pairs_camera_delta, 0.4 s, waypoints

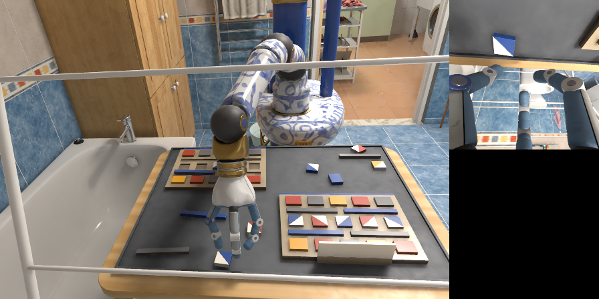R 25 198 657, 7 99 10, 83 0 -55, 45, tips 0 -43 146, 21 12 146, -21 12 147. Base. Camera 593, -8 -85 -52

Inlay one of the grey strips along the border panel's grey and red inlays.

position x=-1 y=+0 z=+0 rotation rx=+0.0 ry=+0.0 rz=-0.1 grip=+1 thumb thumb_x=+0 thumb_y=-1 thumb_z=+1 index index_x=+0 index_y=+1 index_z=+0 middle middle_x=+1 middle_y=+0 middle_z=+0 | base forward=+0 left=-86 turn_left=+0.0
